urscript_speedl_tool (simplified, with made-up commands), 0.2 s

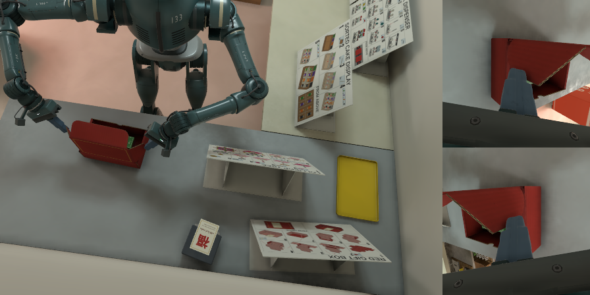R -505 1151 491, 51 79 -35, -84 54 -1, 0. L -187 1149 428, -60 79 -12, -78 -54 32, 0. Base. Camera 1313, 7 93 35, 100 -8 0

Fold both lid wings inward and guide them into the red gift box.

right: speedl(in_tool([-0.048, -0.071, 0.036, 0.00, 0.00, 0.00]), a=5)
right: rq_move(254)
left: speedl(in_tool([-0.050, 0.069, 0.038, -0.01, 0.02, 0.00]), a=5)
left: rq_move(254)
set_base([0.000, 0.000, 0.00])
